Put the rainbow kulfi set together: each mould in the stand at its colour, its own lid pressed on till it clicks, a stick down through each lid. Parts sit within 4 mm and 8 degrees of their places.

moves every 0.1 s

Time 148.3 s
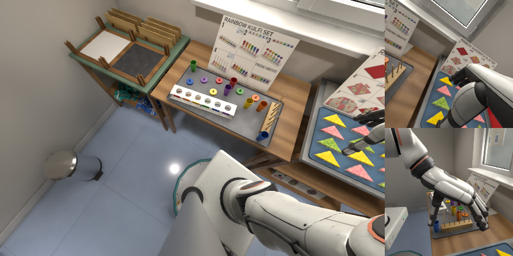C569 R650621290499600500564500577136t521485675i530648677m506649678r482650673l460647646e541523230

hold
B497503500
B490510500
B481519500
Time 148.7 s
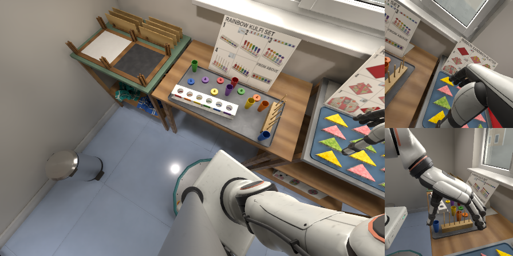C569 R650621290499600500564501577136t521485675i530648677m506649678r482650673l460647646e540523230

B472528500
B465535500
R498499500 B460541500
B457543500
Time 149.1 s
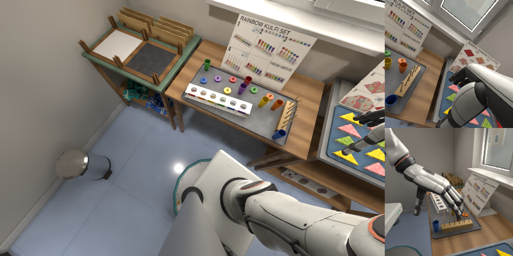C569 R646623291499600500563500578136t521485675i530648677m506649678r482650673l460647646e541525231

B457543500
B459541500
B463537500
B469531501
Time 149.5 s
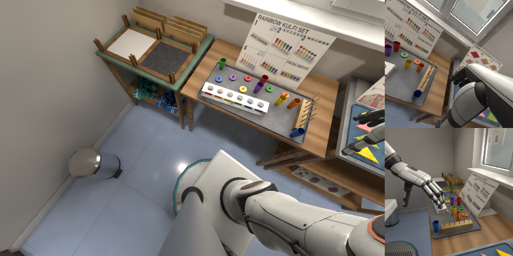C569 R650624290500600500563500577136t521484675i530648677m506649678r482650673l460647646e544526230

B478523501
B487513500
hold
hold
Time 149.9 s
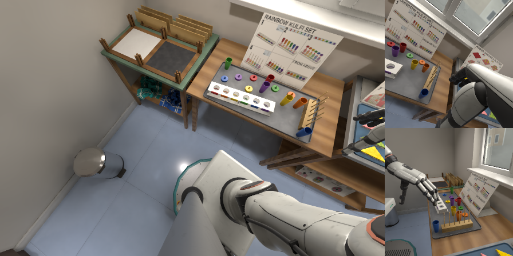C568 R651622292500600500563500577136t521484675i530648677m506649678r482650673l460647646e542524232

hold
hold
hold
hold
hold
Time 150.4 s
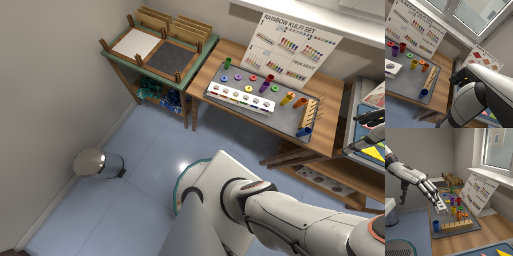C568 R650623292499600500563500577136t521484675i530648677m506649678r482650673l460647646e541524232

R500499500e499504499
Re497507499
Re497509499
Re497510499
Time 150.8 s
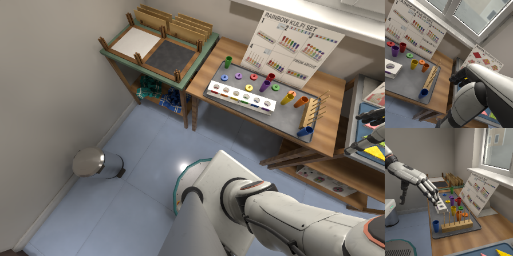C569 R649621291499600500563500578136t521484675i530648677m506649678r482650673l460647646e540525230

Re496512499
Re496514499
Re496516499
Re496517499
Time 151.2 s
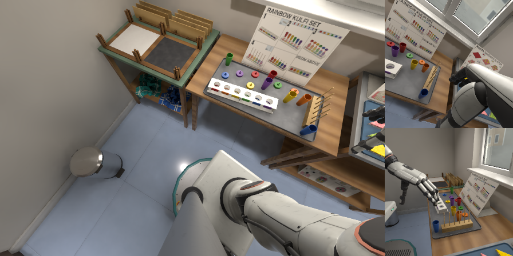C569 R652613293500600500562500578136t521484675i530648677m506649678r482650673l460647646e541523231

Re496518499
R500499500e496520499
Re497521499
Re497521499
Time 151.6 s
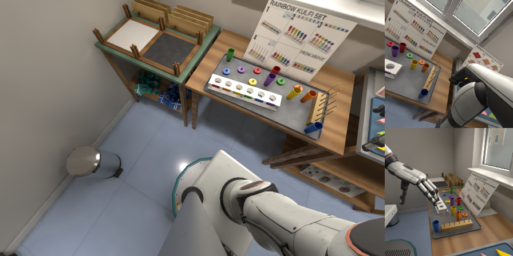C569 R653605294500600500563500578136t521484675i530648677m506649678r482650673l460647646e540524232

Re497521499
Re498521499
Re499521500
Re499521500
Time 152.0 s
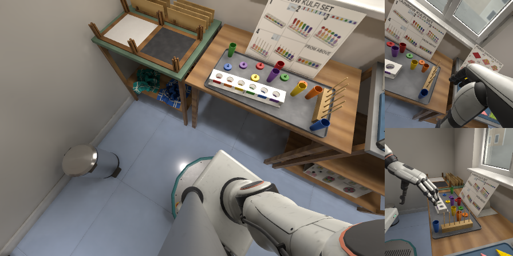C568 R651595291500600500564500577136t521484675i530648677m506649678r482650673l460647646e536523229

Re500521500
Re500521500
Re500521500
Re501521500
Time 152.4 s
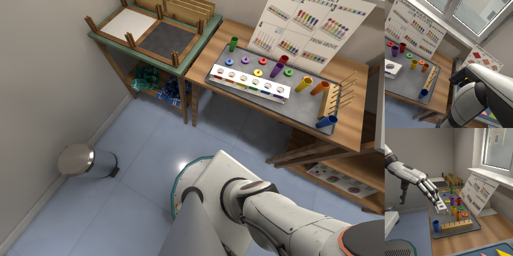C569 R648589293500600500562500578136t521484675i530648677m506649678r482650673l460647646e535527229

Re501521501
Re502520501
Re502520501
Re503520501
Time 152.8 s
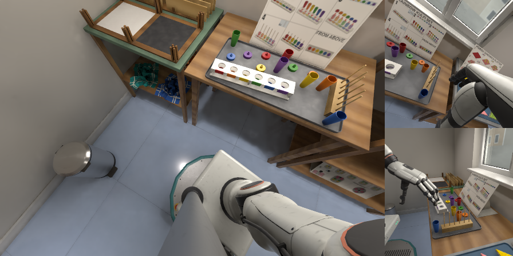C568 R650580292500600500563500578136t521484675i530648677m506649678r482650673l460647646e537527229

Re502517501
R500500500e502513501
Re502510501
Re501509501
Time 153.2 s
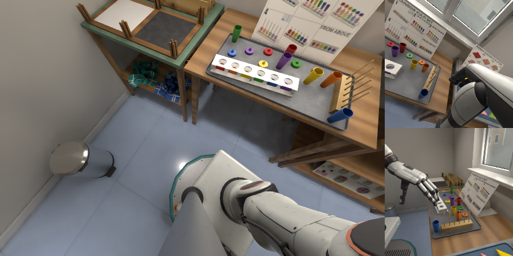C569 R651573291499600500563500578136t521484675i530648677m506649678r482650673l460647646e538526228

R500501500
Re501505500
hold
hold
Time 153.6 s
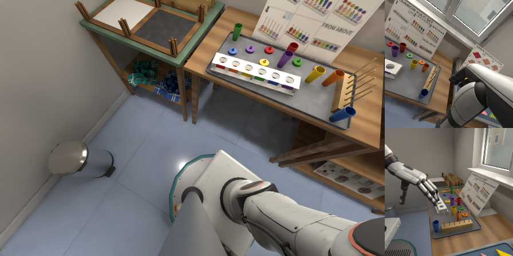C569 R649570291499600500563500578136t521484675i530648677m506649678r482650673l460647646e537525229

hold
R500500499
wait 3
Ri501500500r500493501l500499500
Ri502500500m501500500r500461498l502479508
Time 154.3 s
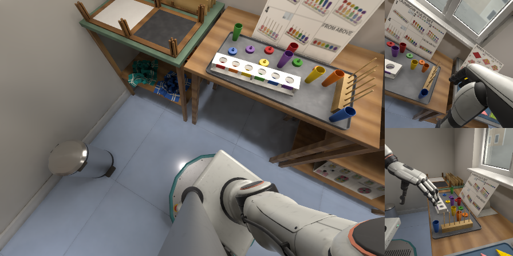C569 R649570291499600500563500578136t521485675i531648677m506649678r482644673l460645647e537525229

Ri503500500m503500500r502417467l507436502
Rr503421431l510414467
Rm502500500r502458429l506438435
Rr501492464l502479443
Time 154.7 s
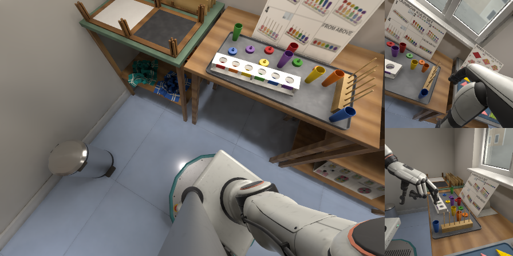C569 R649570291499600500563500577136t521484675i533648677m509649678r485556601l469553600e537525229

Rl501500475
Rr501500497l501500496
R499499504t500504501i501493501m500496500r501501495l501501496
R497495515500499500500t500510501i501487501m500490500
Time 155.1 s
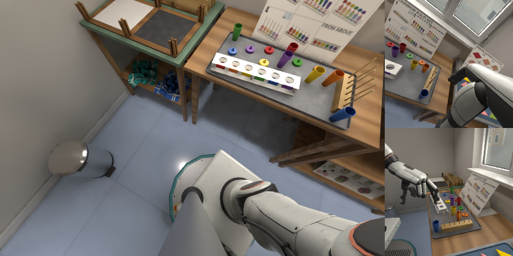C569 R649569292499600500563500578136t521487676i534643678m509646678r486557595l470555586e537525229

R495493528500498500500t500511501i500487500m500488500
R493494540500497500500t500512500i500489500m500488500
R492496548500497500500t500512500i500488500m500488500
R491497553501497500500t500512500i500488500m500488500
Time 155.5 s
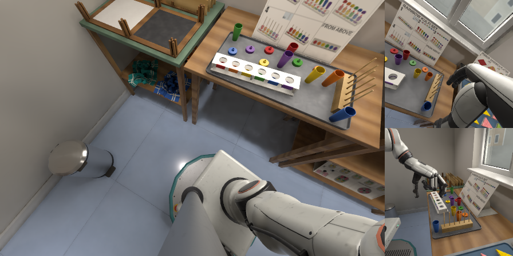C569 R646567310499600499560501580103t522503677i534625678m509630678r486557594l470556585e543524230

R491498552501496499500t500513500i500488500m500488500
R491499551501495499500t500512500i500488500m500488500
R490500552502495500500t500511500i500488500m500488500
R491503551502495500500t500510500i500495500m500488500
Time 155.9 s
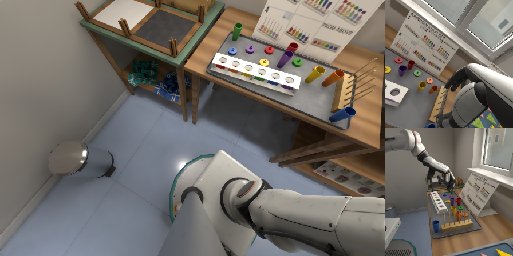C569 R642567333499600499554502584072t522519677i534610678m509614678r486557594l470556585e552524236

R492507547502495500500t500508500i500497500m500495500
R493514544502495500500t500502500m500496500
R494521537502495500500t500498500i500499500m500499500
R494528532502495499500t500504500i500496500m500496500r500500498l500500499
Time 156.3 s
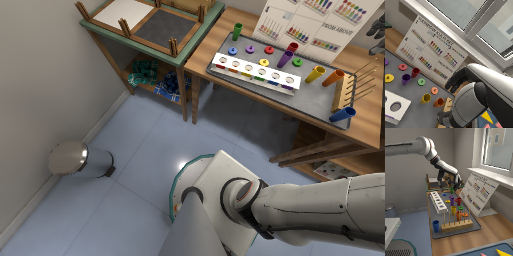C569 R639574351499600499548501588065t522522677i534609678m509609678r486557594l470556585e559525244

R495534526502495499500t499500500i500499500m500499500r499500500l500499500
R496541520502495500500t500505500i500498500m500498500r500500499l500500499
R498546515501496500500t499500500i500501500m500501500r500500501l500500501
R499549510501497500500t500501500i500501500
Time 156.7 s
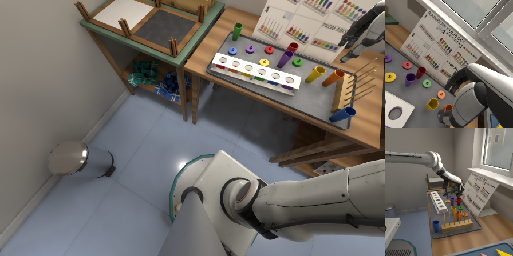C569 R637590359500600499542501591060t521526677i534607678m509607678r486557593l469556584e562526249

R499547505502497500500t500499500
R500539501502497499500
R500528499501498499500
R500514498
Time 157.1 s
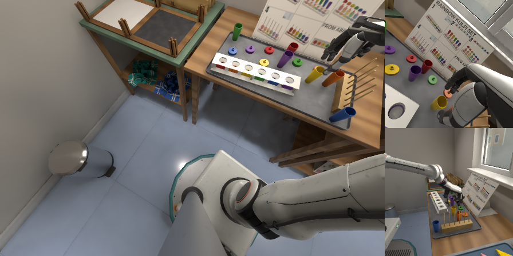C569 R636611364500600499538501593061t521525677i534608678m509608678r486557594l469556585e563529253

hold
hold
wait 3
R500499498
R500498498
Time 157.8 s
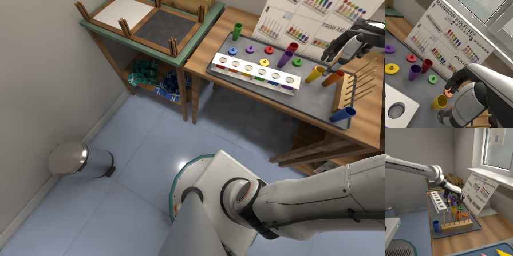C569 R636611364500600500538500592062t521525677i534608678m509608678r486557594l469556585e563529253

hold
hold
hold
R501508501t500505500i500495500m500495500
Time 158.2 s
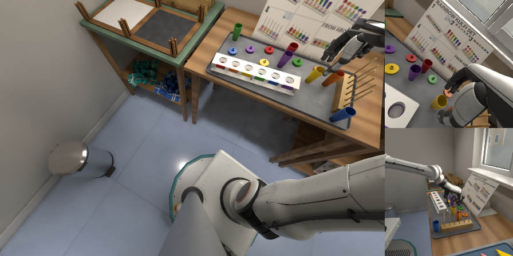C569 R636611364500600500538500592062t521525677i534608678m509608678r486557594l469556585e563529253

R501516502
R501521501t500505500i500495500m500495500
R500519500i500499500m500499500
R500515499t501508499i500496499m500496499r500500497l501500497
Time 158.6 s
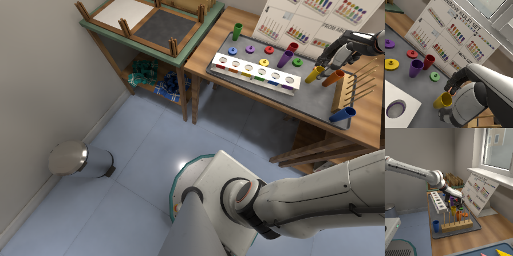C569 R637620364500600500538500592050t521531677i534602678m509602678r486557594l469556585e564530255

R499510499t500501500i500499500m500499500r500500499l501500500
R500504499t500505499i500496499m500497499r500500499l501500499
Rt499498500i500501500m500501500r500500502l500500501
R500499499r500500501
Ri500502501
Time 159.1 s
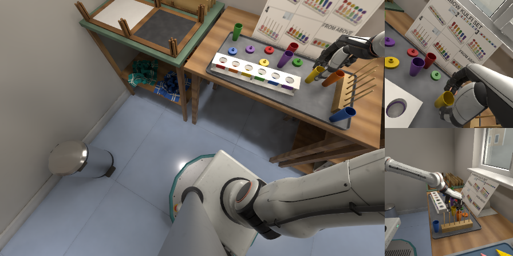C569 R637622365500600500538500592047t521533676i534601678m509601677r486557594l470556584e565530256

Rt500501501i500499501m500498501
Rt500507500i500493500m500492500
Rt500502500i500498500m500499500
Rt501512498i499494499m500495499r500501498l501500498
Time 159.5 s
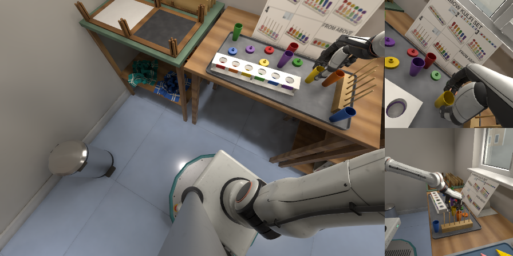C569 R637622365500600500538500592039t521537676i534597678m509597678r486557594l470556584e565530256

Rt500503500i500496500m500496500r499500500l501500500
Rt500502500i500495500m500496500r500500501l500500501
Ri500499500m501500500r500500501
Rt501513497i499496498m500496498r500501497l500500498
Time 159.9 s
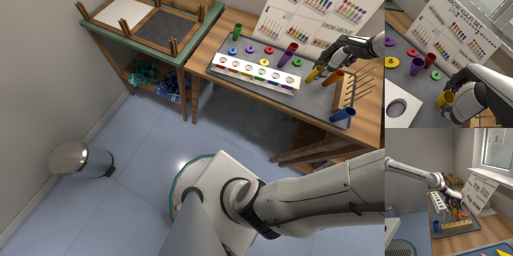C569 R637621365500600500538500592033t521540676i533594678m509593677r486557594l469556585e565530256

R499497499t502523493i499491497m500492496r500500496l501501496
R497487499i499490497m499491497r500500496
R494475500t502516496i499490498m500492498r500500496l501501496
R483470502t501512497i499491498m500494499r500500496
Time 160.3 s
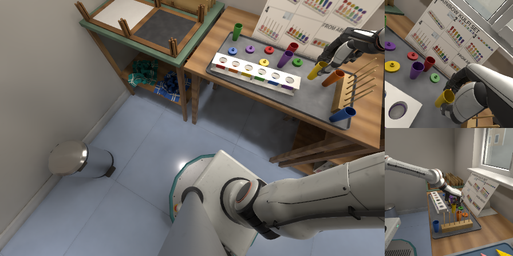C569 R635615365500600500538500592028t522543676i534595678m509592677r486557588l470557579e563530254

R471471504r500501496l501501497
R458477506t501512497i499492498m500496498r500501496l500501497
R450482507i498492498m500495498r500501496l500501497
R446487507t502513497i498491498r499501496l500501497
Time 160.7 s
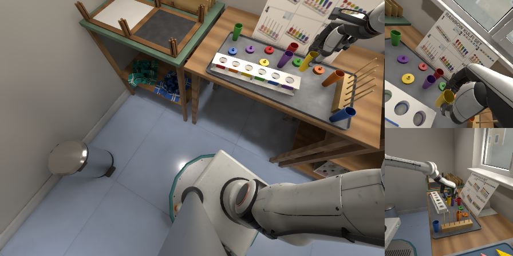C569 R617603365501600500538500592029t521543676i534594678m509592677r486558583l470558575e557525246

R446492507t502514496r499501497l500501497
R446496507r499501497
R445498508t502513497i499492498r500502498
R445499508l500500499
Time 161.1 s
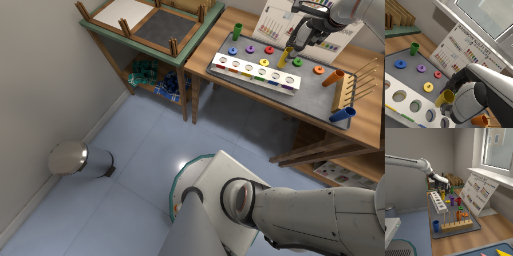C569 R593602369501600500539499592029t522543676i534594678m509592677r486560580l469559573e551524240

R447500507
R446502507500499502500t501512497m500496499
R450503507
R457507505
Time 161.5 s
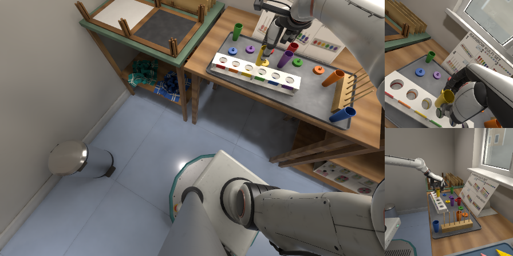C569 R571603372501600500538500592029t522543676i534594678m509592677r486560579l469559572e549524238

R469509503t501511497
R484507502
Ri499493498
Rt501509498i499494499m500498499
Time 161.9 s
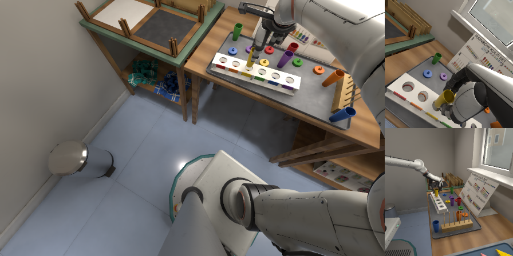C569 R565606373500600500538500593029t522543676i534594678m509592677r486560579l469559572e549524239

Rt501506499i499495499r499501499
hold
Rr500501500
Rt501507498m500499500
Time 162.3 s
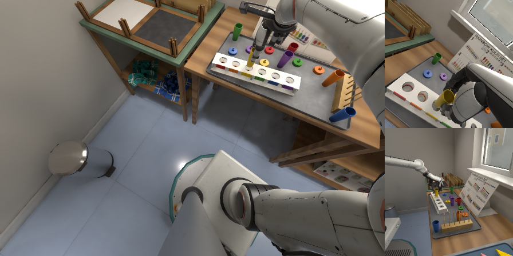C569 R565606373500600500538500593030t522542676i534594678m509592677r486561579l468559572e549524239

R501499499
hold
hold
hold
R501503495504500499500t501508498m500498499
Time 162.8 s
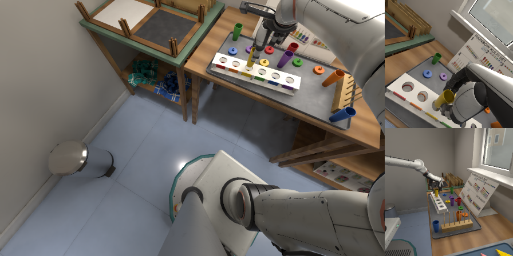C569 R565606373500600500538500593030t522542676i534595678m509592677r486561579l468559572e549524239

R501508492507500499500t501509498i499493498m500497499
R500515493506500499500t501510498m500496499
R500519497t501511497i499492498
R500520499t501510498i499493499m500497500
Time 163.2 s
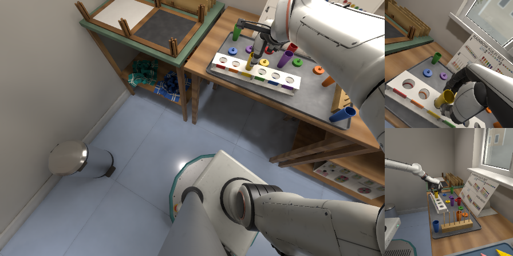C569 R565610371501600507538493592029t522542676i534594678m509591677r486561579l468559572e549524235

R501515499t501509498i499494499
R501511499
R500506499t501508498m500498499
Rt501507499
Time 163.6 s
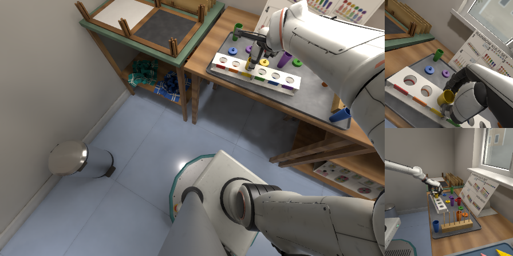C569 R565617371501600507538493592029t522542676i534594678m509592678r486561579l468559572e549524236

hold
R501501499t501508498
Rt501509498
Rt501507498i499495499
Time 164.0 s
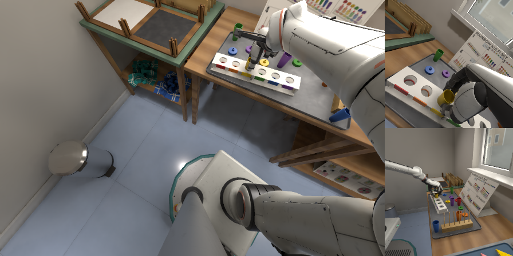C569 R565617372501600507538493592029t522542676i534594678m509592678r486561579l468559572e549524236

Rt500502500i500498500m500499500
R501500499t500499500i500501500m500501500
Rt500498500i500501500
R501498499t500498500i500502500m500502500
R500488499t500497500i500502500m500503500
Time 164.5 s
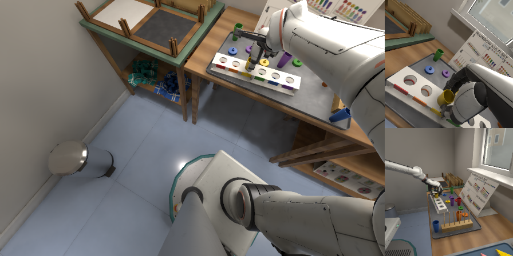C569 R565616371501600507538493592034t522540676i534597679m509593678r486561579l468559572e549524236

R501476499t500494500i500505500m500506500r500499502l500499502
R507470502500498500500t500489500i500509499m500511500r500500505
R515471506499495500500i500507499r500497508l501498507
R527477513499492500500r500499504l501499504
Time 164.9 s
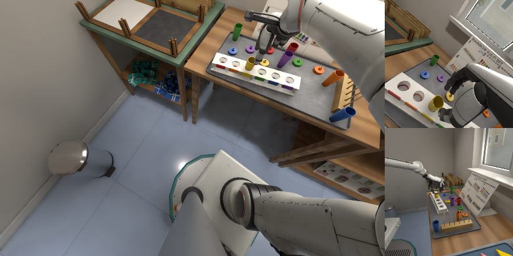C569 R570605374501600507533493594054t522529676i534605678m509604678r486559586l469557577e549524235

R537486518499491500500t500498500r500496506l501498507
R544493521498490500500r500498507l501499506
R547497522499489500500l501498504
R547499522499488500500l501500502
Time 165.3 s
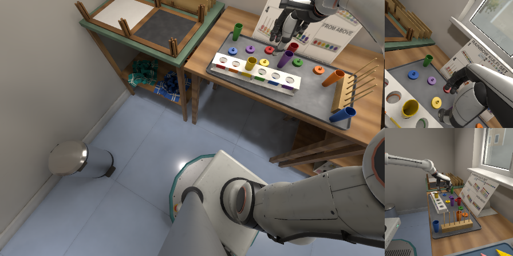C569 R588602383500600503517497598056t522528676i534605678m509605678r486557593l470555584e553525248

R546500521499488500500
R545501522499488499500
R545503521500488499500
R543507520500489500500
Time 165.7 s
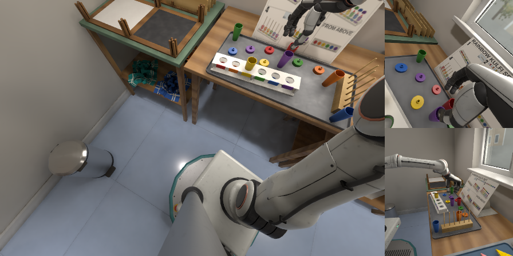C569 R606606395500600501498499600056t522528676i534605678m509605678r486557594l470556584e564534268

R540510518500491500500
R530515514500492500500
R518516508500494499500
R508510503
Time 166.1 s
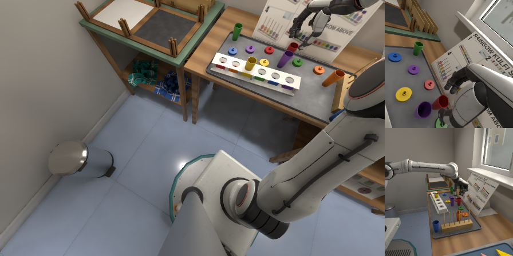C569 R618612401500600499487501599056t522528676i534605678m509605678r486557594l470556584e574543279

hold
R500499498501500500500
hold
R500500499
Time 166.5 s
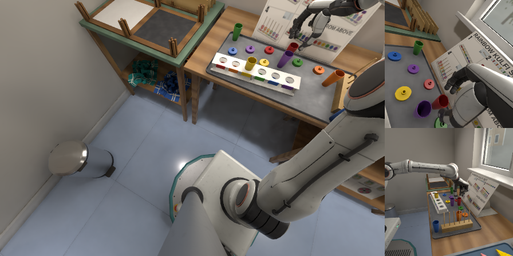C569 R618612401500600500487500599056t522528676i534605678m509605678r486557594l470556584e574543280

hold
hold
hold
R499499499
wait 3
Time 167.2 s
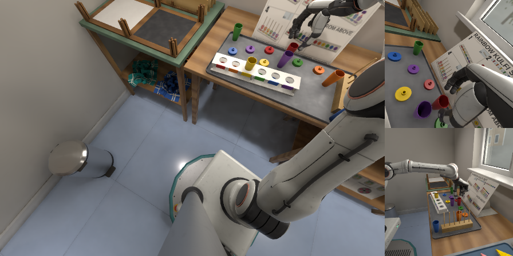C569 R617612401500600500487500599056t522528676i534605678m509605678r486557594l470556584e574543280

R500505499t500504500i499496500m500496500
R500511500
R500515500t500499500i500501500m500501500
R500513499t500504499i500499500m500498499r500500499
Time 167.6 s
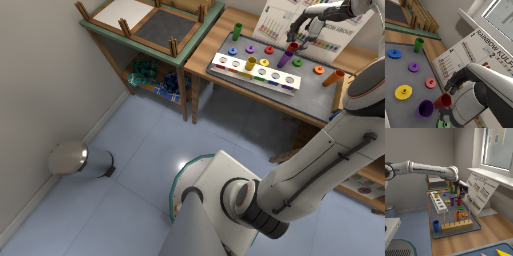C569 R618618401500600500487500599052t522530676i534604678m509603678r486557594l470556584e575544280

R500511498t500501500m500499500r500500501
R500507499t500503500i500499500m500498500r500500499
R500503499t500509499i500496500m500496499r500501497l500500497
Rt500499500i500499500m500500501r500500501l500500501
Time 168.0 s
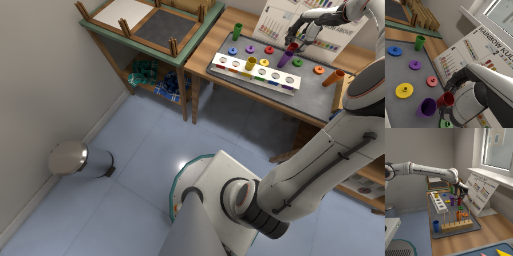C569 R617621401500600500487500599041t522537676i534600678m509599677r486557592l470556583e575544280

Rm500501501r500500502
Rr500500502
Rt500501501i500499501m500497500
Rt500508501i500493501m500494500
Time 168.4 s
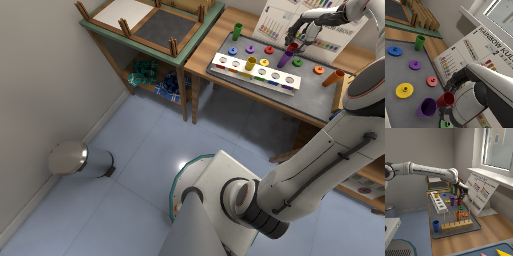C569 R617621401500600500487500599045t522533677i534600678m509599678r486557594l470556585e575544280

Rt500509500i500491500
Rt500505500m500494500
Rt500502499i500498499m500498499l500500499
Rt500509498i499496499m500496498r500500497l501500497
